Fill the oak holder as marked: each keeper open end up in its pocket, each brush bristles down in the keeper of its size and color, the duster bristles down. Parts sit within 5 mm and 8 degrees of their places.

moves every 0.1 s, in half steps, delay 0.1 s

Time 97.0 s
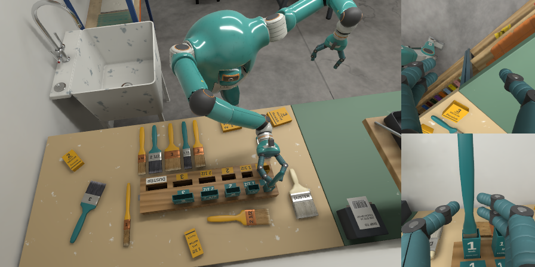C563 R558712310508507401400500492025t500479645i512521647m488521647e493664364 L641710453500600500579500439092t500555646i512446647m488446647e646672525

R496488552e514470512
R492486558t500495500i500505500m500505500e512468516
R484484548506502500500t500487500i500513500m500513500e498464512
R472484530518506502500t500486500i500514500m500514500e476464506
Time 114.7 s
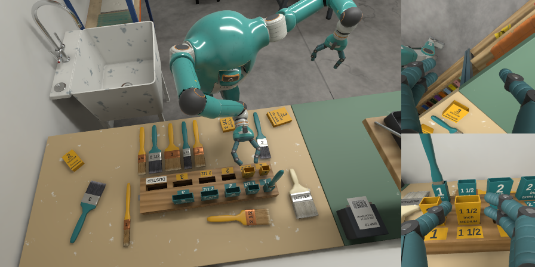C563 R536724334509523403400500491045t500469645i512530646m488530647e484660363 L641710453500600500579500439092t500555646i512446647m488446647e647673525

R466468544528524484500t500501500i500499500m500499500e490436524
R446460544544538470500t500505499i500497499m500496499e440434518
R430466540554546458500t500501500i500499500m500499500e394454511
R424468532556552450500t500504499i500497500m500497500e368474511
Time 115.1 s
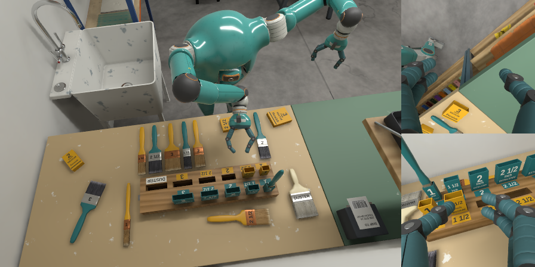C563 R527717344495545411402515513036t500473645i512527646m488526646e480648368 L641710453500600500579500439092t500555646i512446647m488446647e646672525

R416468530554558448500t500501500i500500501m500499500e358482521
R408472531552560452500t500504499i500497499m500497499e354494531
R402474531548560454500t500499500i500500501m500501500e352516539
R396480531544560458500t500498501e354528551
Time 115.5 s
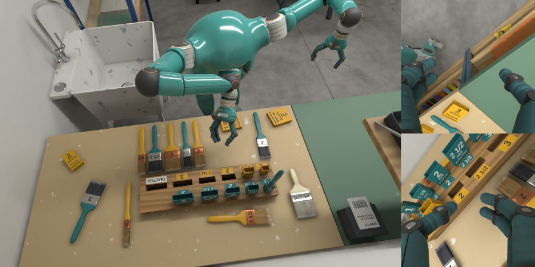C563 R511712351486576436423533555033t500475645i512526646m488525646e450643372 L641710453500600500579500439092t500555646i512446647m488446647e646672525

R390484533542558464500i500501501m500501501e362532565
R386482535540556468500
R384488537538554472500
R382494539538552478500
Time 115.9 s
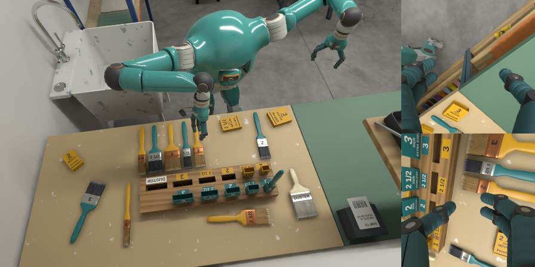C563 R488708359490594469465526590035t500473646i512526647m488526647e420651386 L641710453500600500579500439092t500555646i512446647m488446647e646672525

R382498539536552482500
R382502543534550488500
R388506545524540494500
R400510545512526498500e454556586
